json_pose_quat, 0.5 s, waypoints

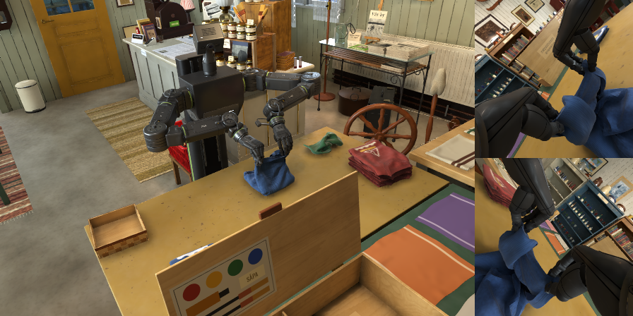R 540 -56 129, 34 0 -94, 87 39 31, 1, tips 10 28 104, 18 41 105, 2 42 108, -11 39 103, -23 70 92. L 540 59 129, 34 0 -94, -86 40 -31, 0, tips 13 -30 105, 18 -43 106, 3 -43 107, -11 -39 103, -23 -39 92. Base. Camera 1571 -712 888, -75 41 -52, 51 86 -8
{"right": {"position": [0.540, -0.056, 0.129], "rotation": [0.143, 0.543, 0.822, 0.094], "gripper": 0.001, "thumb": [0.010, 0.028, 0.104], "index": [0.018, 0.041, 0.105], "middle": [0.002, 0.042, 0.108], "ring": [-0.011, 0.039, 0.103], "little": [-0.023, 0.070, 0.092]}, "left": {"position": [0.540, 0.059, 0.129], "rotation": [0.143, -0.539, 0.825, -0.094], "gripper": 0.000, "thumb": [0.013, -0.030, 0.105], "index": [0.018, -0.043, 0.106], "middle": [0.003, -0.043, 0.107], "ring": [-0.011, -0.039, 0.103], "little": [-0.023, -0.039, 0.092]}, "base": [0.000, 0.000, 0.000]}

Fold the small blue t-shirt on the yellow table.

{"right": {"position": [0.516, -0.056, 0.112], "rotation": [0.198, 0.536, 0.811, 0.129], "gripper": 0.000, "thumb": [0.018, 0.068, 0.080], "index": [0.014, 0.017, 0.091], "middle": [0.005, 0.026, 0.098], "ring": [-0.011, 0.039, 0.102]}, "left": {"position": [0.517, 0.060, 0.111], "rotation": [0.198, -0.532, 0.814, -0.128], "thumb": [0.019, -0.072, 0.078], "index": [0.015, -0.017, 0.092], "middle": [0.005, -0.027, 0.097], "ring": [-0.011, -0.039, 0.102], "little": [-0.023, -0.040, 0.092]}}
